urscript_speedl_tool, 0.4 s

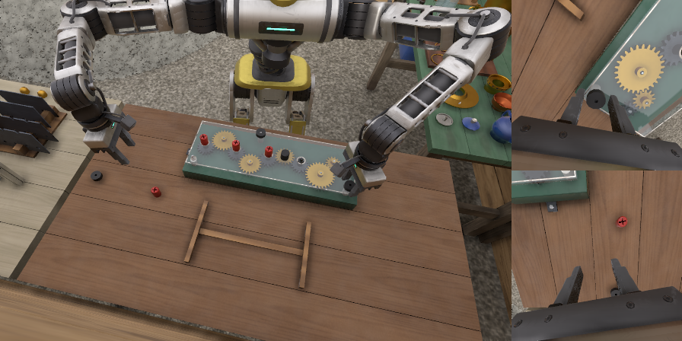R -329 608 417, 13 99 0, -4 1 -100, 48. L 265 633 338, 0 100 0, -21 0 98, 40. Base. Camera 1559, 2 86 51, 100 -2 0

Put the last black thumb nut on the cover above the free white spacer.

speedl(in_tool([-0.242, 0.046, 0.046, -0.02, -0.25, 0.14]), a=5) # right
rq_move(143) # right
speedl(in_tool([0.000, 0.000, 0.000, 0.00, -0.01, -0.29]), a=5) # left
rq_move(255) # left
set_base([0.000, 0.000, 0.000])
